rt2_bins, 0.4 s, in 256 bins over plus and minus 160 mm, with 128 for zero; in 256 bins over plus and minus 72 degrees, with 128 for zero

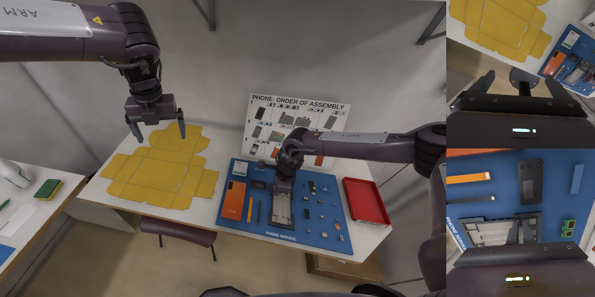R 479 -279 31, 0 0 -100, 94 -35 0, 9. L 536 111 339, 0 0 -100, 0 -100 0, 110. Base. Camera 136 -12 702, 67 -9 -74, -13 -99 0

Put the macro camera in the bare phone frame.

0 127 128 128 128 128 128 200 128 128 128 128 128 128 0 128 128 128
